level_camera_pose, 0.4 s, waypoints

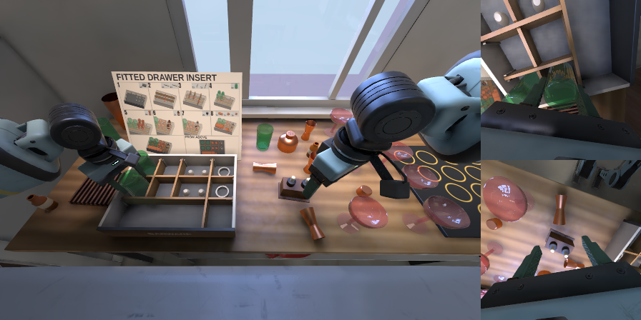R 192 333 187, -1 100 1, -87 0 -49, 79. L -320 413 244, 0 100 0, -51 0 -86, 55. Base. Head 0 52. Camera 494, 0 79 62, 100 0 0
R548583297499600501413500451079 L420603311500600500449500414055 B500500500 E500500

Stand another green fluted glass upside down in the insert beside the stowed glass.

L420604311500600500449500414067
